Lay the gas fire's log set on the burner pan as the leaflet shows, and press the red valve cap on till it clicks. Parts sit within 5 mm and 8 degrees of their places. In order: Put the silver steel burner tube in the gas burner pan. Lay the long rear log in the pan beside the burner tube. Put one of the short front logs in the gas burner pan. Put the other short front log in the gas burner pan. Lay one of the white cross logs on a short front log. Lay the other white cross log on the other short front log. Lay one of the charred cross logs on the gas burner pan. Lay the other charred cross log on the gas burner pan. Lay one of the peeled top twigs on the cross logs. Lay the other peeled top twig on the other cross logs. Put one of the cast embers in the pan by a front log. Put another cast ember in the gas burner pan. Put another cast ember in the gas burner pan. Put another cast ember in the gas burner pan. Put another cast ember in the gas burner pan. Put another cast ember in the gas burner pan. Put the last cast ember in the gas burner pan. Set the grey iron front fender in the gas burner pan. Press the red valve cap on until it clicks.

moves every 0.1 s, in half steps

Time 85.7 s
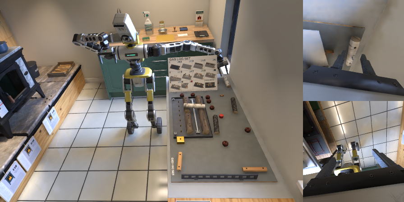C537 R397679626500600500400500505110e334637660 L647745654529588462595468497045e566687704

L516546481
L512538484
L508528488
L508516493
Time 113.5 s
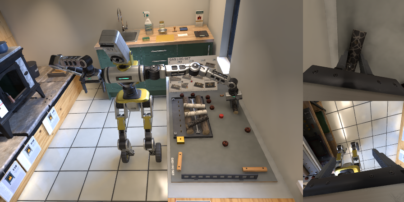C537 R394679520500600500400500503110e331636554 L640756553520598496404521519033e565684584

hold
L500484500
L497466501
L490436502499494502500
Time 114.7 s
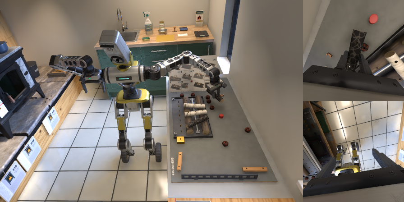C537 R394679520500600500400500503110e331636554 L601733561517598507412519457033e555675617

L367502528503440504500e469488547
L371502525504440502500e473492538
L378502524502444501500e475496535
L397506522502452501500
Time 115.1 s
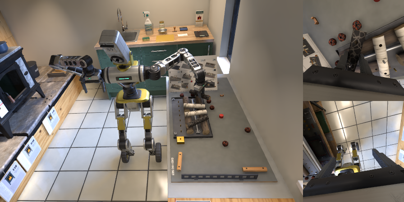C537 R394679520500600500400500503110e331636554 L575733566514598514437520425033e549673626

L419514517502462501500
L448522511502476501500
L476522504502490501500
L491516500
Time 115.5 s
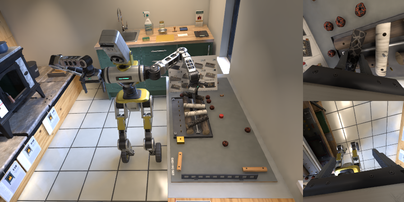C537 R394679520500600500400500503110e331636554 L566737568512598518448521417033e547672628

hold
hold
hold
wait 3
L499504502496500503500
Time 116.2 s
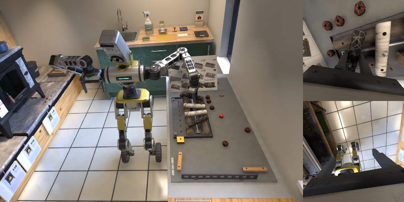C537 R394679520500600500400500503110e331636554 L566738567511598517448521417033e547672628

L499512502493500506500
L499520502
L500522500
L500522500
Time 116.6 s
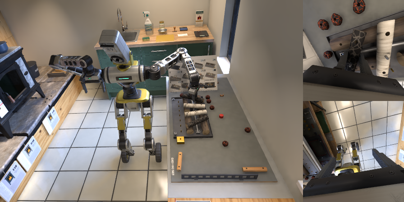C537 R394679520500600500400500503110e331636554 L566742568509599514448517417033e546673629

L500518500
hold
hold
hold
L500502500500500500512
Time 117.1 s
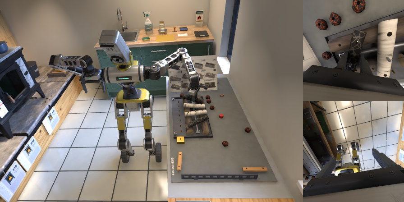C537 R394679520500600500400500503110e331636554 L566744568509599514448517417033e547673629

hold
hold
hold
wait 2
L499486497e499506502
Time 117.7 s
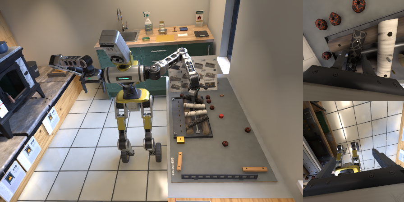C537 R394679520500600500400500503110e331636554 L566744568509599515448517417045e547673628

L500472496
L508454493498496499500
L523446489497492501500
L554460488495486502500
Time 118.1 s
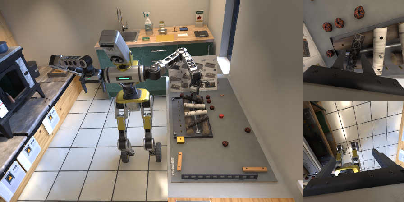C537 R394679520500600500400500503110e331636554 L569734566508599513451516414045e547673628

L584480487493482501500e518510480
L605494488493476501500e525514470
L614500488493474501500e530512459
L619502488491472500500e531510453
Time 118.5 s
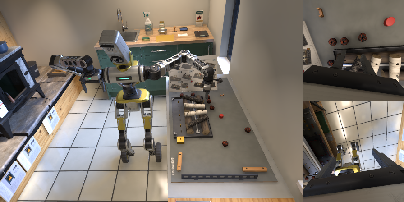C537 R394679520500600500400500503110e331636554 L591733563505599509467510406045e552675622

L620500486490472502497e536516442
L621500487490472502500
L619504488493474501500
L604512490494476499500
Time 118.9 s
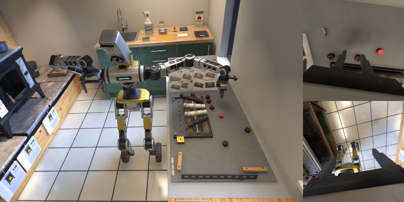C537 R394679520500600500400500503110e331636554 L616733561501600503486503401042e560678608

L591520490494480499500
L568532492496484500500
L543546494498490499500
L523546498
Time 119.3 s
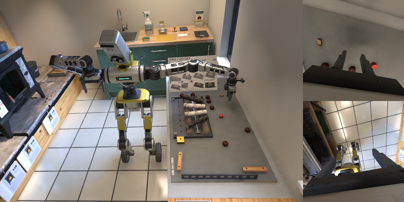C537 R394679520500600500400500503110e331636554 L629741559500600500496500400042e564681592

L511532501
L504516502
L500506500
hold
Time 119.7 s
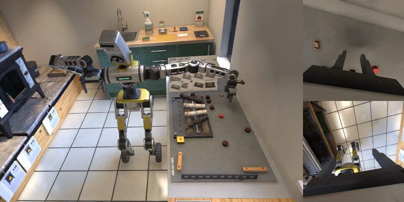C537 R394679520500600500400500503110e331636554 L629744559500600500496500400042e564682591

hold
hold
B502500500
B508500500
B516500500
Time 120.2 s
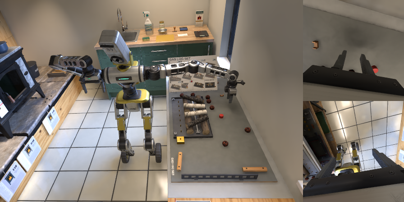C537 R394679519500600500400500503110e331636552 L629744558500600500496500400042e564682590

B524500500
B532500499
B539500499
B546500499
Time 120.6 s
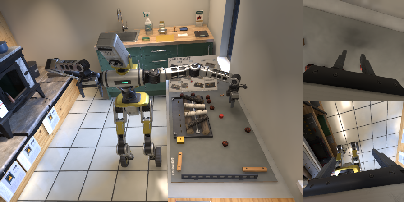C537 R393679504500600500400500503110e330636540 L629744543500600500496500400042e564682577

B551500499
B557500499
B561500499
B565500499
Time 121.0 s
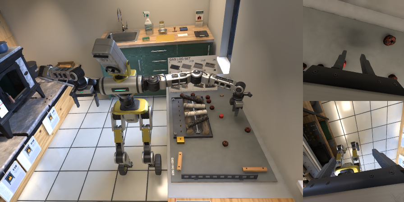C537 R392679479500600500400500504110e329636516 L628744517500600500495500400042e563682553

B568500499
B571500499
B573500499
B574500499
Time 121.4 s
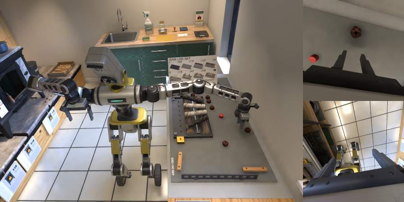C537 R391679449500600500400500504110e328636487 L626744486500600500495500400042e562682522

B573500499
B571500499
B570500499
B567500499
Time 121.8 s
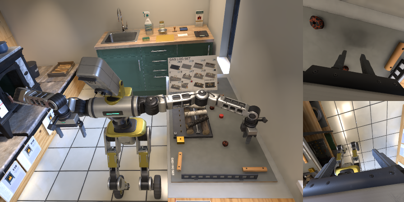C537 R389679419500600500400500504110e327636456 L625744455500600500495500400042e561682491

B564500499
B559500499
B554500499
B548500499
